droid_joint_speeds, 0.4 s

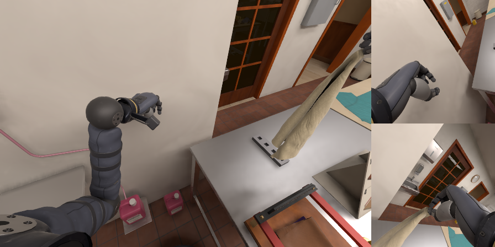R joints 70 39 -7 110 57 -99 14, 554 -275 582, 47 16 -87, 82 28 50, 0, tips 16 40 124, 17 55 125, 7 45 63, -10 43 56, -22 41 51. L joints 23 13 0 139 17 -102 7, 495 216 328, 36 -4 -93, -92 12 -36, 8, tips 15 -31 125, 15 -63 125, 7 -43 74, -10 -40 66, -21 -39 60. Torso joints 795. Base. Head 14 45. Camera 129 20 689, 69 17 -71, 24 -97 0

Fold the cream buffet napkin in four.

[0.00, 0.00, 0.00, 0.00, 0.00, 0.00, 0.00, 1.00, 0.000, 0.000, 0.000, 0.000, 0.000, 0.000, 0.000, 0.000, 0.000, 0.000, 0.000, 0.000, 0.000, 0.000, 0.000, 0.00, 0.00, 0.00, 0.00, 0.00, 0.00, 0.00, 0.92, 0.000, 0.000, 0.000, 0.000, 0.000, 0.000, 0.000, 0.000, 0.000, 0.000, 0.000, 0.000, 0.000, 0.000, 0.000, 0.000, 0.000, 0.000, 0.000, 0.00, 0.00]
